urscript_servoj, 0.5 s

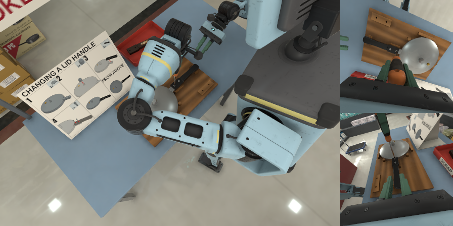R joints 63 61 -62 127 -86 41 -32, 380 -101 127, 13 83 -54, 99 -15 0, 20. L joints 109 26 -84 111 -86 96 -98, 401 73 192, 1 1 -100, 6 100 1, 33. Torso joints 479. Base. Camera 147 487 952, 20 -29 -94, -83 -56 0
servoj([1.0911, 1.0587, -1.0750, 2.2215, -1.4984, 0.7081, -0.5635]) # right
rq_move(209) # right
servoj([1.9017, 0.4586, -1.4731, 1.9441, -1.4998, 1.6773, -1.7119]) # left
rq_move(179) # left
set_torso([0.479])
set_base([0.000, 0.000, 0.0000])

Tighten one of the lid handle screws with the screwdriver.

servoj([1.0944, 1.0602, -1.0726, 2.2240, -1.4980, 0.7095, -0.5613]) # right
servoj([1.8754, 0.4687, -1.4431, 1.9449, -1.5066, 1.6897, -2.7724]) # left
rq_move(254) # left
set_torso([0.478])
